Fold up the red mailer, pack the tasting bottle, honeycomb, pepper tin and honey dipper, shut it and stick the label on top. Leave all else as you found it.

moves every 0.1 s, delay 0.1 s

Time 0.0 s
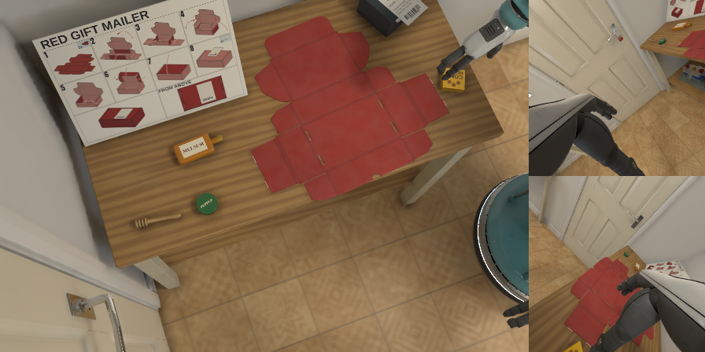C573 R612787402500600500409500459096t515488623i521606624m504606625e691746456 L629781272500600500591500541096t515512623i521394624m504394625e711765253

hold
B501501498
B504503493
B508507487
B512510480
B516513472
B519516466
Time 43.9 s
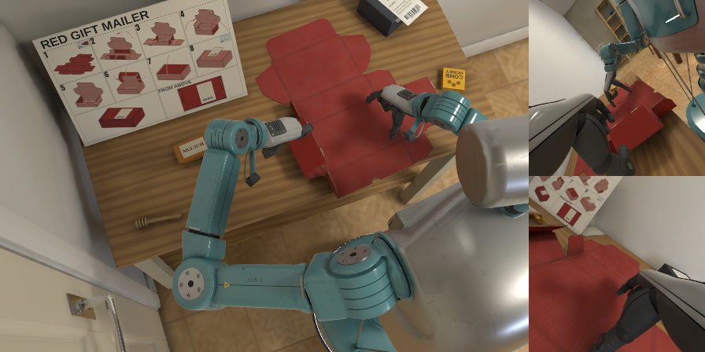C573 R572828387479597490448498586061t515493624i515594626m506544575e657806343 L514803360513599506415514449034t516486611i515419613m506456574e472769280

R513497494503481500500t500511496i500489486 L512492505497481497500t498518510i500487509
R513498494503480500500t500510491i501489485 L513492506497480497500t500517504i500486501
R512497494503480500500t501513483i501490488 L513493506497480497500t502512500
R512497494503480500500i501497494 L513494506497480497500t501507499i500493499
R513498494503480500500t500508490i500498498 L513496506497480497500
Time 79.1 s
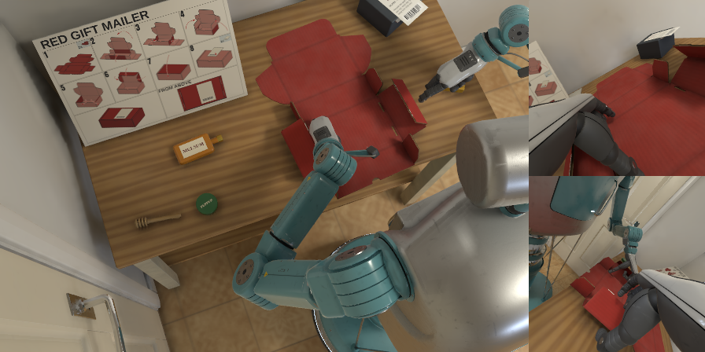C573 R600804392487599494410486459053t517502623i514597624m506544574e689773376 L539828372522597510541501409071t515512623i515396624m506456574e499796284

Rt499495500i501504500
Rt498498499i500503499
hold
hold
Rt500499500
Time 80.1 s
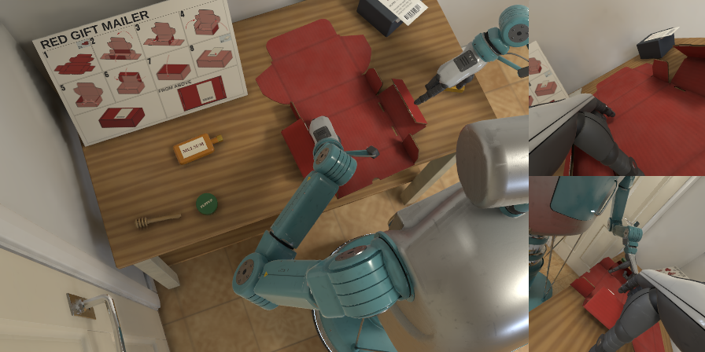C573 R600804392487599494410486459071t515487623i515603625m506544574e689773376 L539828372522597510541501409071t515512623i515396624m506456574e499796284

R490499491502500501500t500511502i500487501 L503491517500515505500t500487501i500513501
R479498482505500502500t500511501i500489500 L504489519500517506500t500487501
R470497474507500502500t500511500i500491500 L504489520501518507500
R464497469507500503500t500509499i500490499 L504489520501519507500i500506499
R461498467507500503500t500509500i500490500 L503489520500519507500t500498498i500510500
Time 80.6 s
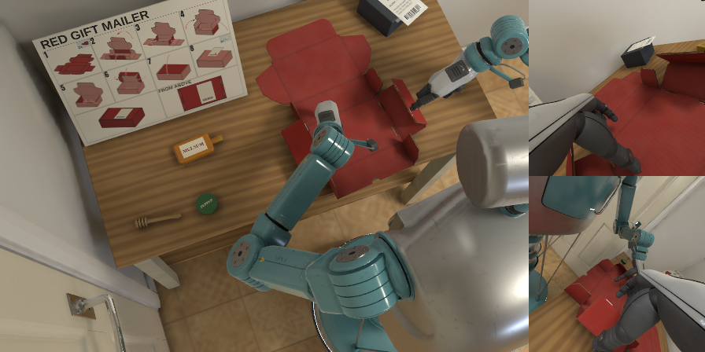C573 R593803386485599500410487458050t515501625i515589626m506544574e685776377 L540824380514599506517504401048t515497626i515410626m506456574e495792294

R460499467508500503500t500510500i500490500 L502488519500519507500t500493499i500511500
R461502467508500504500t500511500i500495500 L500489517501519507500t500490500i500511500
R461505467507500504500t500510500i500495500 L497490515501519506500t500490500i500506500
R461507467507500504500t500509500i500495500 L494490513500519506500t500490500i500505500
R461507467507500504500t500503499i501491499m500500499 L492490512500519507500t500495500i500501500
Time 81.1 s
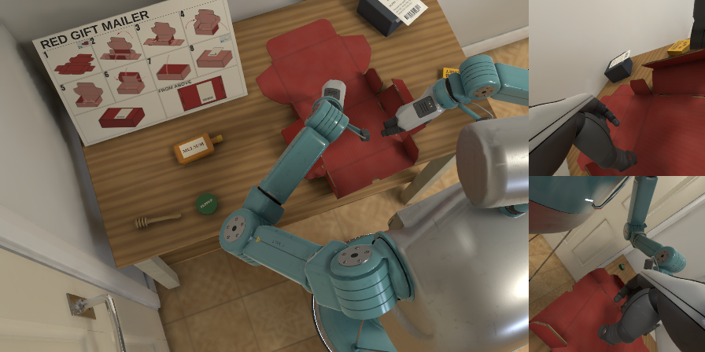C573 R572804369480597513411487456030t515516625i515576625m506544574e668787376 L541818389503600504482504402033t515488625i515424626m506456574e492785305

R462508467507500504500t500499500i500498500m500499500 L492491511501519507500t500495499i501510498m500500499
R462510467508500504500t500500499i500499500m500499500 L492491511501519507500t500501500i500503500m500500501
R462511468508500504500t500511498i500491498m500500499 L491492510500518507500t500499500i500501500m500500501
R463511469507500504500t500502500i500501500m500501500 L490492508500518507500t501489498i501509498m500500499
R468510473506500503500t500504500i500496499 L488494504501519507500t500498500i500499500m500499500
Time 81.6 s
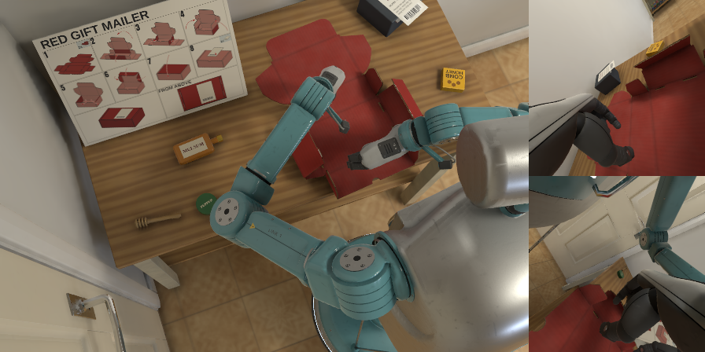C573 R552808352474593526412487455021t515520624i516570625m506543574e648797368 L536813395492600505450500414025t515482624i515429625m506457574e488776312

R474508477506500503500t500497501i500506501m500500501 L484495500501519507500t500496499i500503499m500500499
R485505487 L482497496501519507500t499503501i499494501m500500501
R495502495 L480497494501519507500
Ri499501500 L480498493501519507500
Rt500499500 L480498494501518506500
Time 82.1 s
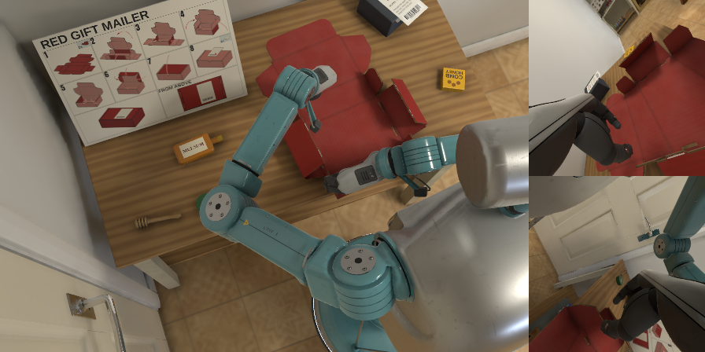C573 R541812343470590533412488454020t515522624i516572625m506543574e638800361 L527811395482598511424494435021t515478624i515429625m506456574e483770313

L482499494501516506500
L486498495501513505500
L492499497500508503500
hold
hold
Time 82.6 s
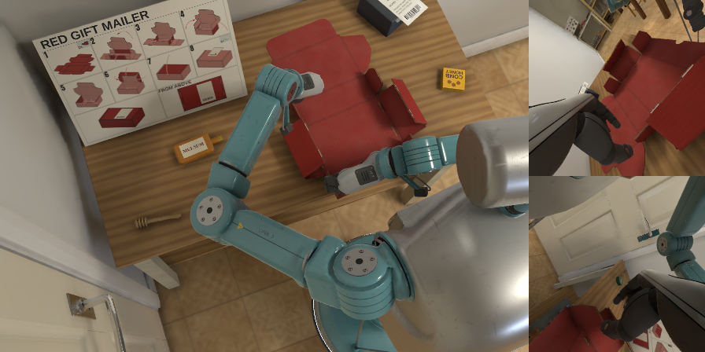C573 R541812343470590533412487454021t515521624i515572625m506543574e638800361 L519810392477596518411487456022t515479624i515428625m506456574e480766311

hold
R500514500t500505500i500496500 L500513500t500493500i500504500
R500527500 L500527500
R500534500i500496500 L500534500i500504500e504510497
R500531500t500504500i500495500 L499531500t500495500i500504500
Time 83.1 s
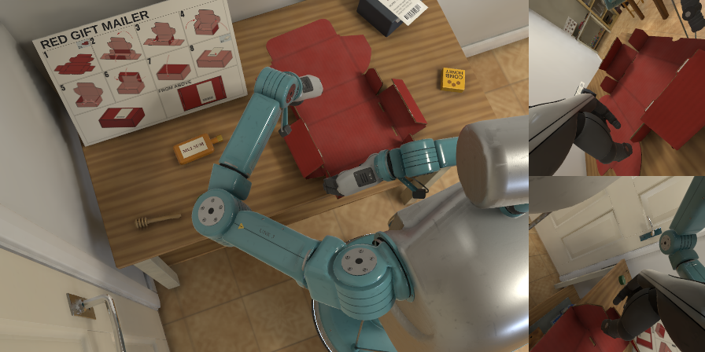C573 R541817343470590532412487454017t515525624i515570625m506543574e640801359 L519815392477596518411487457016t515475625i515430625m506456574e481768310

R500520500t500503500 L499520499t500495500i500504500
Rt500503500i500495500 Li500504500
Rt500504500i500495500 Lt500496500i500504500
Ri500495500 L500500500t500495500i500504500
Rt500504500i501495500 Li500504500
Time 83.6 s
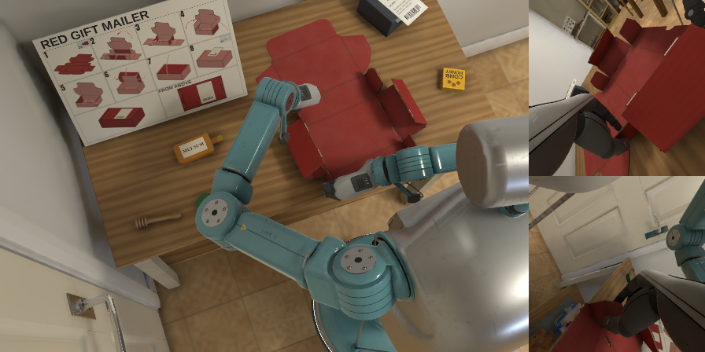C573 R541825343470590533412487454009t515529624i515563625m506543574e643802358 L519824392477596518411487456007t515468625i516436625m506456574e482771309

Rt500504500i501495500 Lt500495500i500505500
Rt500504500i501495500 Lt500495500i500505500
Rt499504500i500495500 Lt500495500i501505500
Rt499504500i500495500 Lt500495500i501505500
Rt499504500i500495500 Lt500495500i501505500
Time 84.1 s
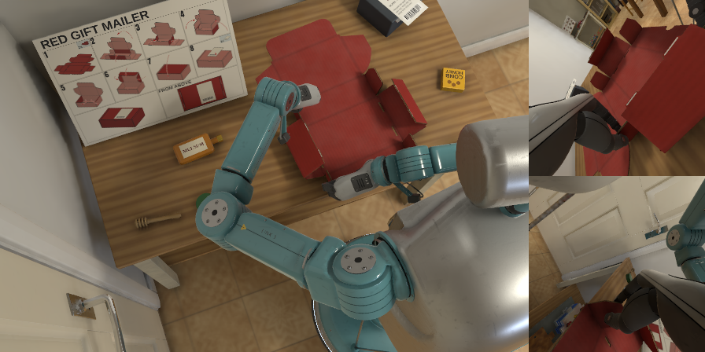C573 R541825343470590532412487454000t516535624i516556626m506543574e643802358 L519824392477596518411487456000t515461625i516442625m506456574e482771309

Rt500504500i501495499 Lt500498500i500502500
Rt500504500 Lt501487495i502511495m500500498
Rt501505498i501493497 Lt502476489i504522489m500500497
Rt502517493i503482493m500500497 L501500500t504469484i506529484
R501498505500499501500t503527487i505472486 L505497497499500501500t503471485m500500497
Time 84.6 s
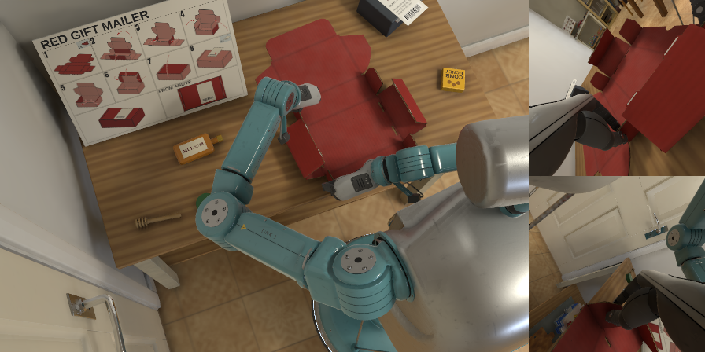C573 R541825343470590532412487454000t515538625i517553626m506543574e643802358 L519824392477596518411487456000t516458624i517445625m506456573e482771309

R502495510499499502500t504529486i506470484m500500497 L509494494497499501500m500500497
R502493515499499503500i505470483m500500497 L512492491495499502500m500500497
R500493517499499503500m500500497 L513493488495499502500m500500497
R498494519499499503500m500500497 L513494486495500501500
R496496520499498504500m500500497 L512497483494500501500m500500497
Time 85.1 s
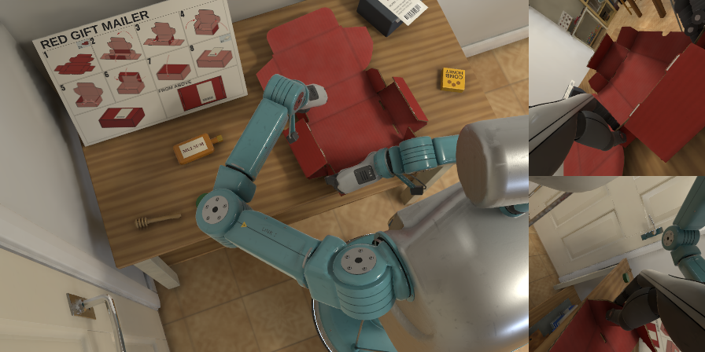C573 R542823347467589530414484453000t516540624i517551625m506543570e645800362 L523821389474596513412483456000t515456624i516445625m506456569e482770311

R495498521500498504500 L512499482493500501500
R494500522500499504500m500500497 L512502482493499502500
R494501520500499503500 L511504483494500502500t505472485m500500497
R495503519499499503500t501528486m500500497 L510505483494500502500
R495506519499499504500 L511507483493500501500
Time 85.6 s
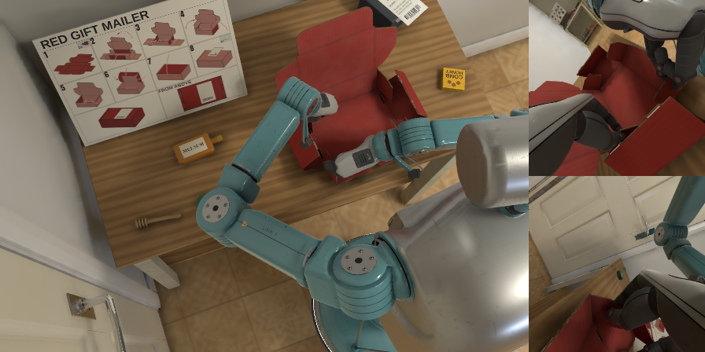C573 R540822355461588526416478450000t517540624i517551625m506543566e647797367 L528820382471596505413476457000t514457624i516445625m506456566e482770311

R494509520500499504500 L510510483493500501500m500499498
R494512520501499502500t500527487m500501499 L509510484494500501500
R494514518501499501500 L508509485495500501500
R497513509 L505509490496500502500
R500510500501501499500 L502512494
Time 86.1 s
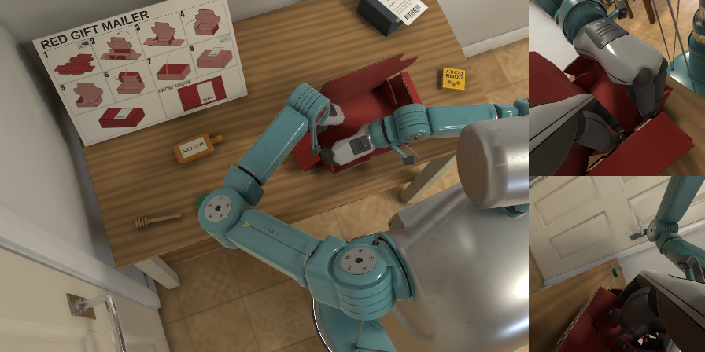C573 R537823361455586523419472449000t518542623i517553626m506544563e647794372 L531823376468595498414471457000t512458624i516446625m507455563e483771311

R502506495 L501512498498501501500
R503504495502501499500t501526487 L502513497
R503502495502501498500 L502513497
R502501495 L502516496t506468485i505525487
L501516496
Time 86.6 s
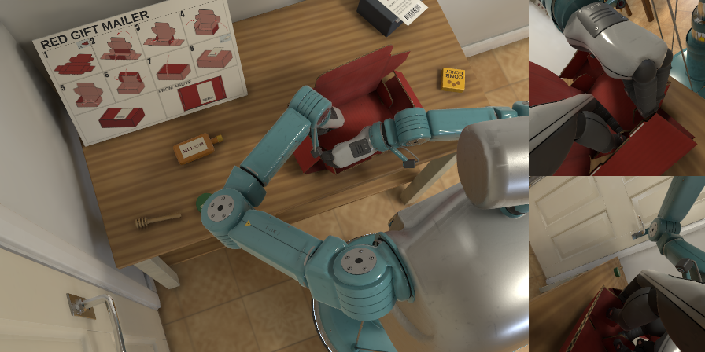C573 R538823359458587526417475450000t517542623i517553626m506544563e647795370 L531826375467594497415469458000t513461624i517449624m507455562e484772311

hold
hold
hold
R501502500t501514494i503483493
Rt500501500i500499500
R502501500t500499500i500501500
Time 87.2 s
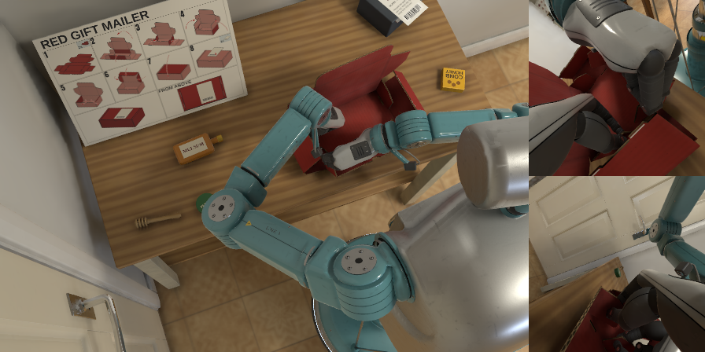C573 R538823358458587526417475450000t517541623i516553626m506544563e648796369 L531827376467594498415469458000t513462625i517451623m507455562e484772311

R503499500t500498500i500501500
R506491500t500498500i500501500
R510481499t500499499i499506500
R518472499500499500500t499492500i499511499m500499504
R526469500501498500500t498483500i499520497m500500506e518493508
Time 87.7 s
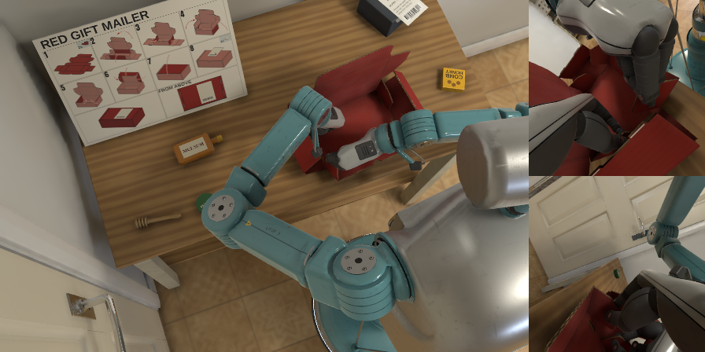C573 R541819358458587526417475450000t517537624i516554626m506544563e650795370 L531827376467594498415469458000t513462625i517451623m507455562e484772311

R530472504503495498500t498480501i499520498m500500506e522487513
R531477507505492497500t499480501i500520499m500500504e523480520
R529480510507488496500t500481501i500517501m500500505e521474526
R528483510508485496500t500481500i500516500m500500505
R526486510509484495500t500481500i500517500
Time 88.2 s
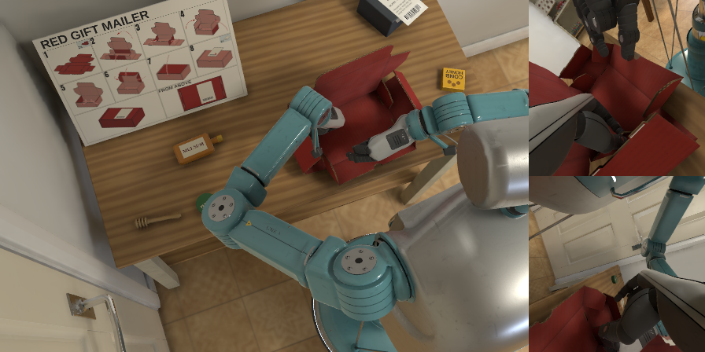C573 R556805360458586527423482439034t515513625i515581625m506544571e660787378 L531827376467594498415469458000t513462625i517451623m507455562e484772311

R526488509509484495500t500482499i500516500
R527491508509484495500t500486498i500514499
R528494507510484495500i500509498
R528496505510484495500t500497499i500504499
R527498505509485495500
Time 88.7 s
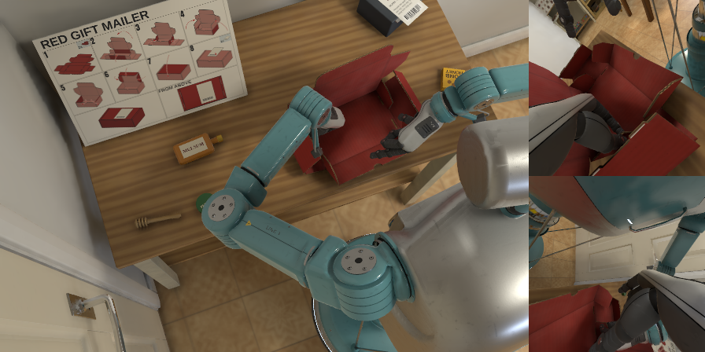C573 R570799364456585530442500418070t515489623i515604624m506544574e670773387 L531827376467594498415469458000t513462625i517451623m507455562e484772311

R522501505508488495500
R517505505508491496500
R511509505507495498500
R508512505507497498500
R507513504506498498500
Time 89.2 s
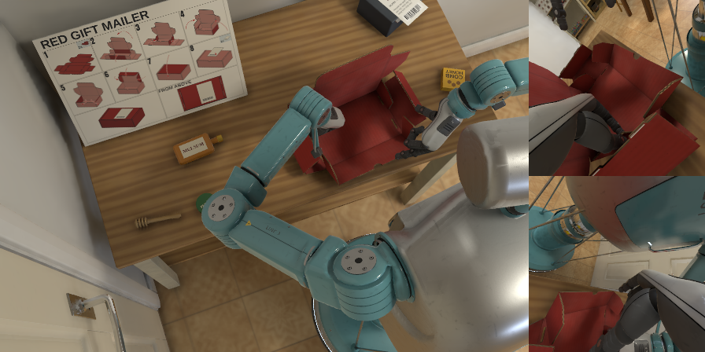C573 R581800366456583535460516410072t515488623i515606624m506544574e677767388 L531827376467594498415469458000t513462625i517451623m507455562e484772311

R506513505506498498500
R506513505506498499500
R507513505507498499500
R507512505507498498500
R507512505506498498500
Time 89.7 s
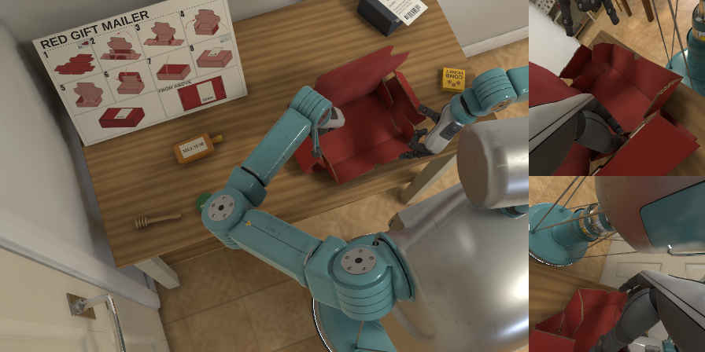C573 R585807369456579542464528411072t515488623i515606624m506544574e680767386 L531827376467594498415469458000t513462625i517451623m507455562e484772311

R506513504506498498500
R506513504506498499500
R506513504507498499500
R507512505507498499500
R507512505506498498500
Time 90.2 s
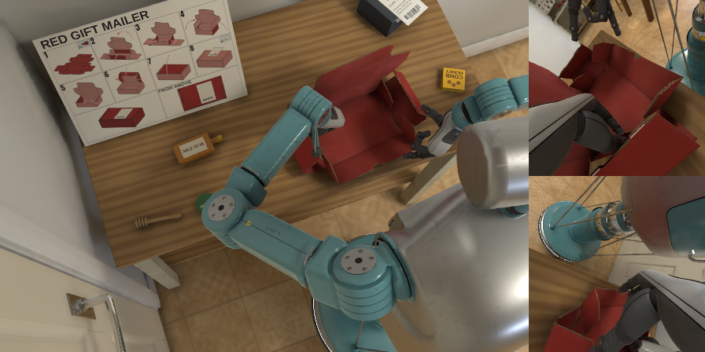C573 R588813371456575550468539414072t515488623i515606624m506544574e683768384 L531827376467594498415469458000t513462625i517451623m507455562e484772311

R507513505506498498500
R506511504506498498500
R505509503505498499500
R502505502
hold
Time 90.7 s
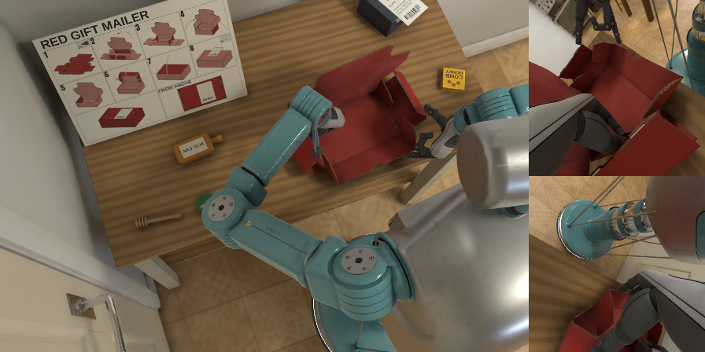C573 R592818373456570556472549417072t515488623i515606624m506544574e685769382 L531827376467594498415469458000t513462625i517451623m507455562e484772311

hold
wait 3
R499500502
hold
hold
hold
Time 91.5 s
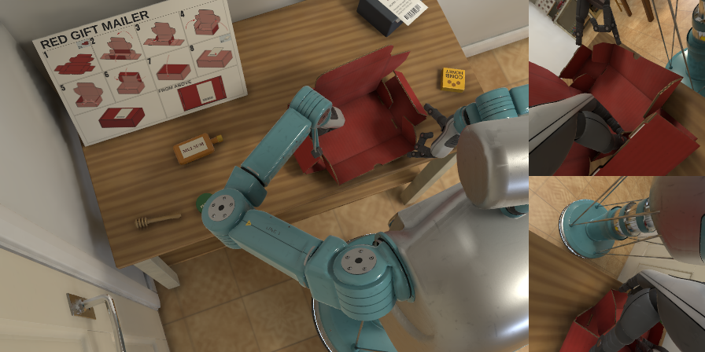C573 R592819374456570556472549417072t515488623i515606624m506544574e685769382 L531827376467594498415469458000t513462625i517451623m507455562e484772311

R501503498499501498500
R501504496497502496500
R498503499494505492500
R495501505492507488500
R493500508491508486500
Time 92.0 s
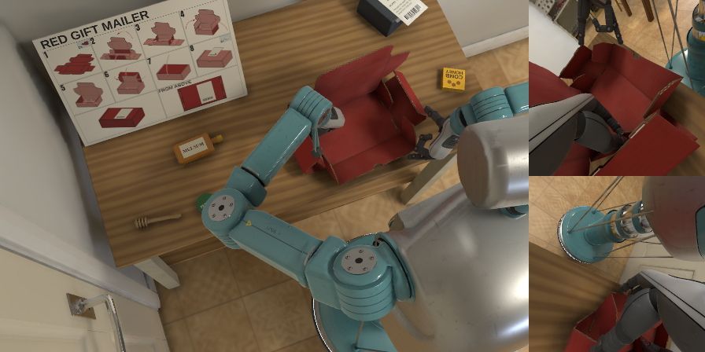C573 R592820373465576554472547416072t515488623i515606624m506544574e683770383 L531827376467594498415469458000t513462625i517451623m507455562e484772311

R493500510490508486500
R492499513491508488500
R490498516492506492500
R491498516495501500500i499496501
R494498515498497508500i497494502
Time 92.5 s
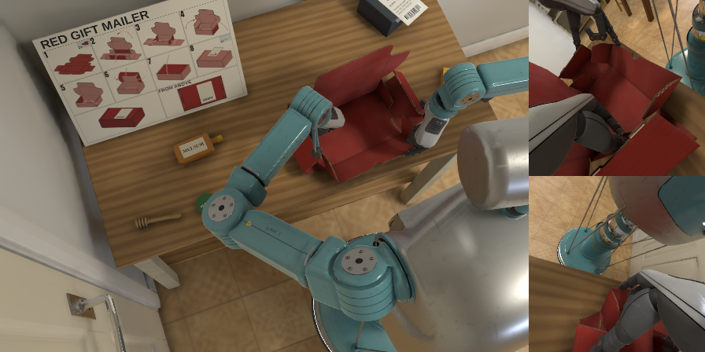C573 R589819377487589543472538412075t515488623i519611622m506544574e669771389 L531827376467594498415469458000t513462625i517451623m507455562e484772311

R495498518499492510500i496491503
R495498522498490508500i496489504
R492498524497494505500i496487505
R490499522496499503500i495484505
R487502518497506504500i496482506
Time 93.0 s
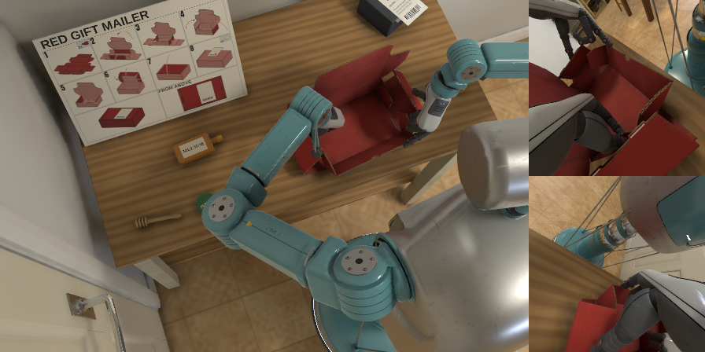C573 R587817384471590532480527406076t515488623i517614620m506544574e672768390 L531827376467594498415469458000t513462625i517451623m507455562e484772311

R483505512498511505500i496481506
R480508504498509507500i498482506
R478509498498505509500i500489503
R482505494497501509500i502505499
R487504494497500508500i502510497
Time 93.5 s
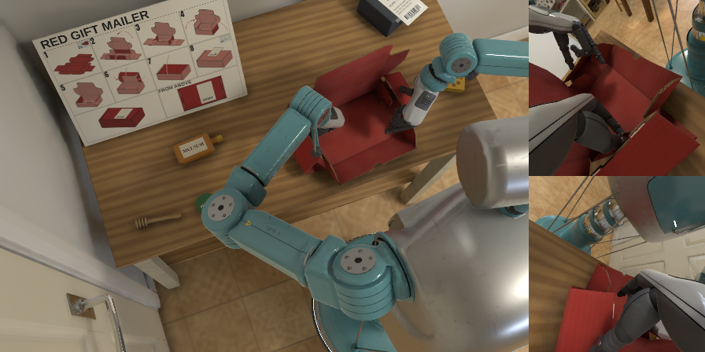C573 R577818385464589528469516406066t515487623i513594627m506544574e669771389 L531827376467594498415469458000t514463625i517451623m507455562e484772311

R492505497
R497507499500500502500i501507498
R499508501t500502501
R500509501t501504501
R499508502t502505502
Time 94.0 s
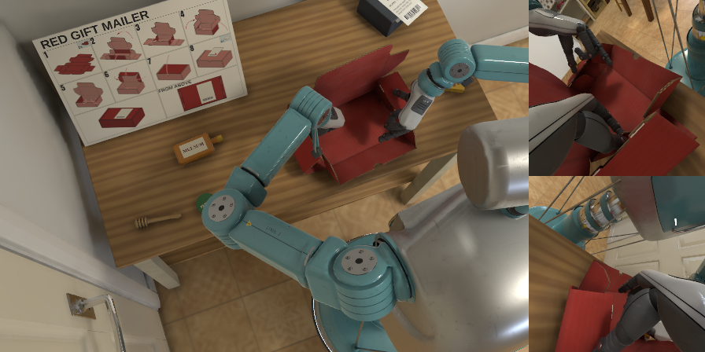C573 R575820384459587527467514406076t513484621i515605624m506544574e669773388 L531827376467594498415469458000t514463625i517451623m507455562e484772311

Rt503507503
Rt504508503
Rt504509503
R499507502497499500500t505509503
R501504502t505510503
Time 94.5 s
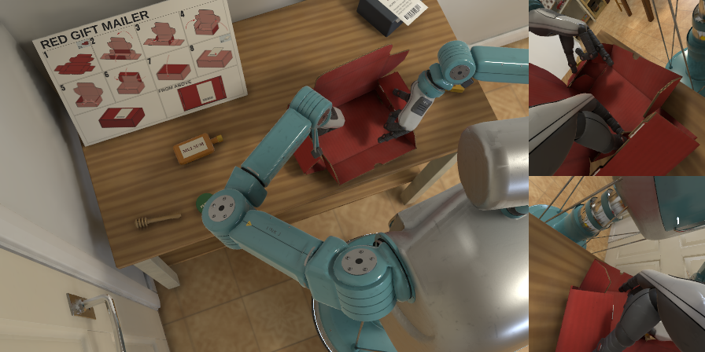C573 R575820384459586529467515407076t513484621i515606624m506544574e669773387 L531827376467594498415469458000t513463625i517451623m507455562e484772311

R506494503498500500500t506510504
R513484502500502499500t506510504
R522484495504506498500t505508503
R528490487508509498500t500499500
R530500477512506500500t497495498
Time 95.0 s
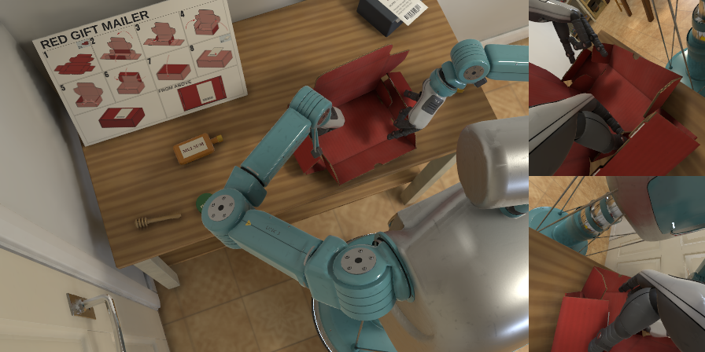C573 R581815383462586535462520410066t519494625i515606624m506544574e675770387 L531827376467594498415469458000t514463625i517451623m507455562e484772311

R527507473513501501500t497494498
R520511476510500495500
R513513483507501489500t499498499
R507515491507501488500
R503515498509500491500
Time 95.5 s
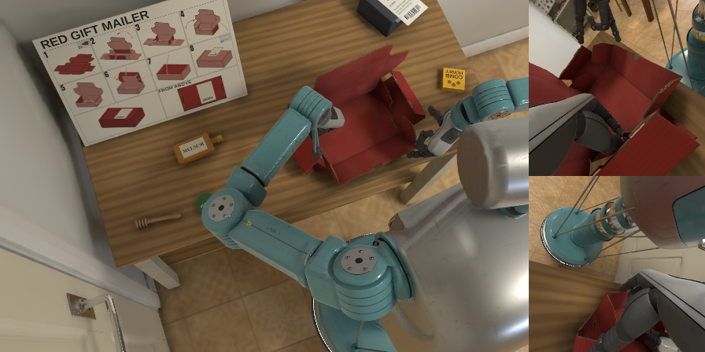C573 R593819373471580552461539417071t516489623i515606624m506544574e684771382 L531827376467594498415469458000t514463625i517451623m507455562e484772311

R500514503511497497500
R498512506512494502500
R499508505508495503500
hold
hold
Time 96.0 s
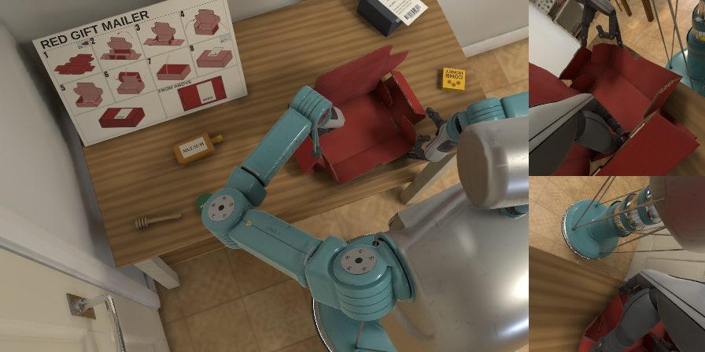C573 R593824374469572563466553422072t515488623i515606624m506544574e681775380 L531827376467594498415469458000t514463625i517451623m507455562e484772311

hold
R495499503504496497500
R492497505506492496500
R490496507503490500500
R492495509497491504500
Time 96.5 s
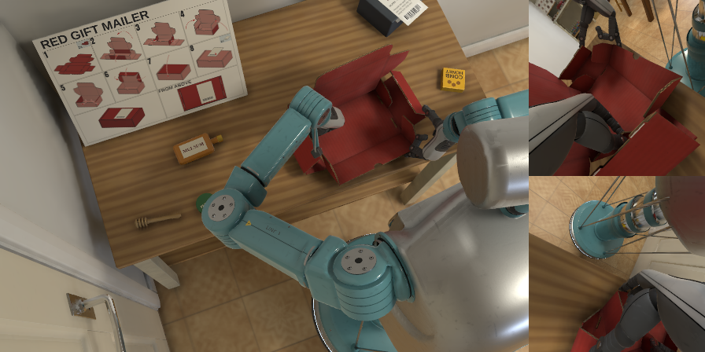C573 R591823375466569564474558423072t515488623i516606624m506544574e678776382 L531827376467594498415469458000t514463625i517451623m507455562e484772311

R493493512491494505500
R492491516487496503500i499499500
R491492519486497499500
R491492520486497495500i499498501
R491493520487498493500
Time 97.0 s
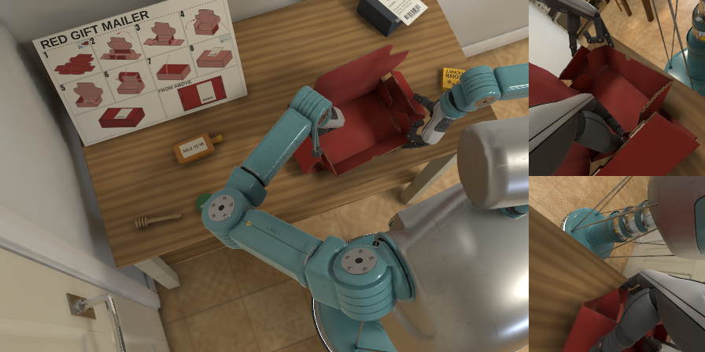C573 R587820381459578547480543412073t515488623i516607623m506544574e679769386 L531827376467594498415469458000t514463625i517451623m507455562e484772311

R490494519489500494500i498497501
R488496515492505499500i498495501
R485498509493510504500i498495502
R482502502493509506500
R480504497492505508500i497496501
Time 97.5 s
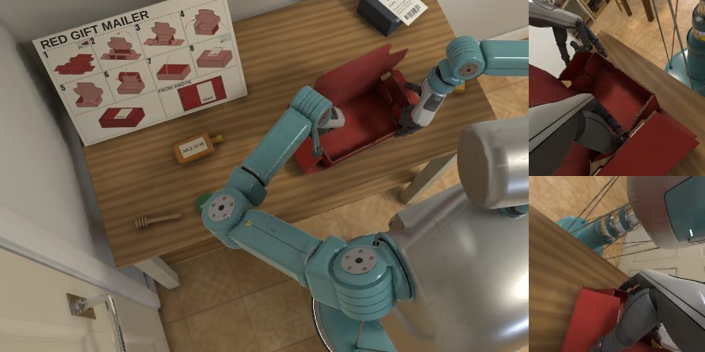C573 R582818387463586535476528407073t515488623i517607623m506544574e672768390 L531827376467594498415469458000t514463625i517451623m507455562e484772311

R481505495493502508500i497495501
R484505496494502507500
R490506498
R495507500499501502500
R497508501t500501500
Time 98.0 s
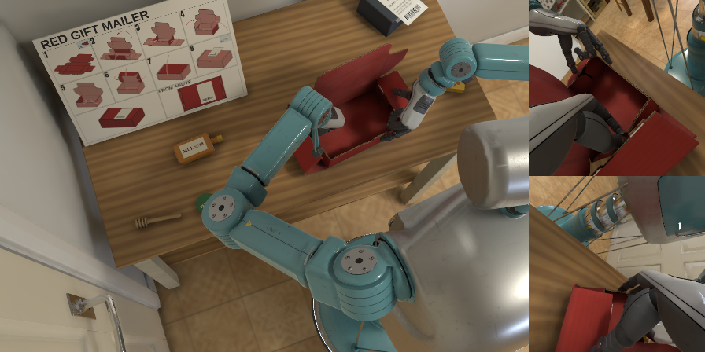C573 R575820384456585528472516405073t515487622i516605624m506544574e670772388 L531827376467594498415469458000t514463625i517451623m507455562e484772311

R498509501
Ri498496501
Rt501503500i499494501
R498506502t501504501i499493502
Rt502505501i500491502
Rt503507502i500490503
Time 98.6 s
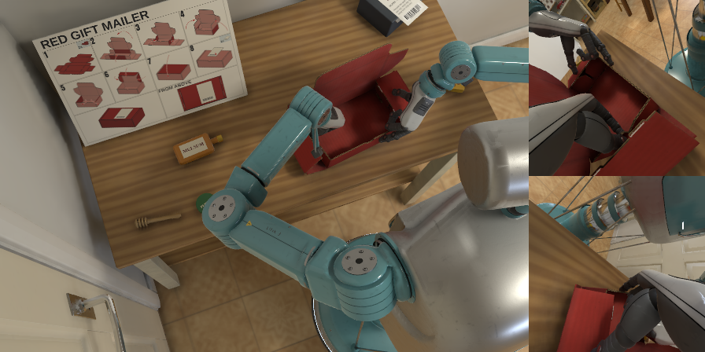C573 R575821384455585529471517406074t514486621i514606623m506544574e670772388 L531827376467594498415469458000t514463625i517451623m507455562e484772311

Rt503508502i500489503
Ri500487503
Ri500486504
Ri500485504
Rt503506501
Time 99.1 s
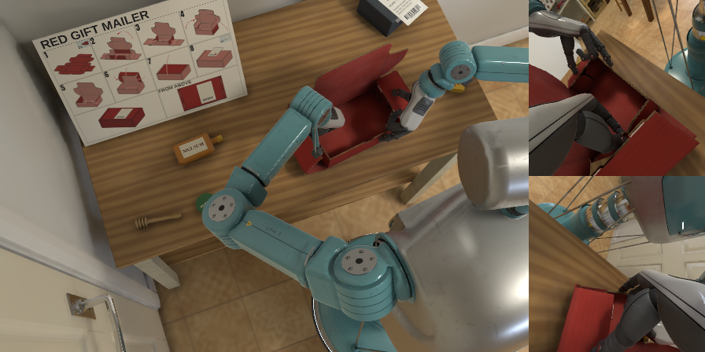C573 R575821384455584529471517406072t514487622i515604624m506544574e670772388 L531827376467594498415469458000t514463625i517451623m507455562e484772311

hold
Rt503505501
hold
hold
Ri501487503
hold
Rt504505502
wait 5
Rt503507501
hold
hold
R500508503497501500500
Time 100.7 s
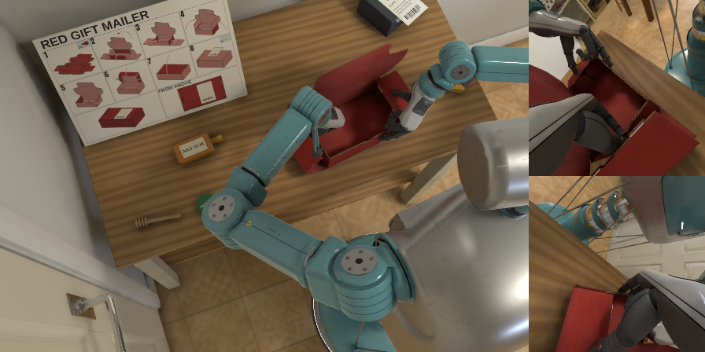C573 R575821384455584529471517406071t515487622i516602625m506544574e670772388 L531827376467594498415469458000t514463625i517451623m507455562e484772311

R500508503496501500500t504505501
R500509503495501501500
R499510503494500501500
hold
hold
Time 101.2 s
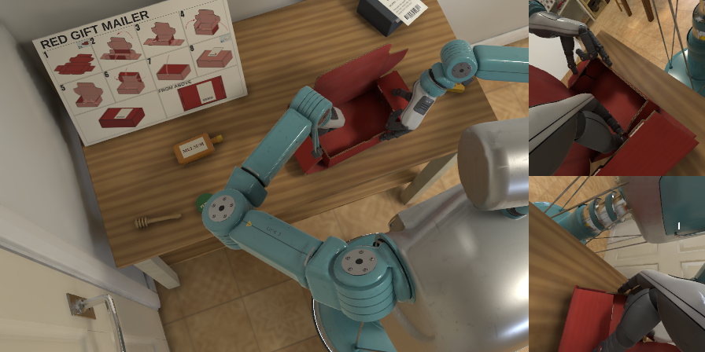C573 R575821384454585526470513405072t513486621i516601625m506544574e671772387 L531827376467594498415469458000t513462625i517451623m507455562e484772311

Rt507506502
Rt508506502
Ri499489502
Rt509506502 Lt505470487i504519490
L499512495t502487496i502508496
R499510504t510507502 L499509495t500501500i500499500
Ri499489502 L499507496t500501500i500499500
Rt511506502 L499503497t500502500i499499500
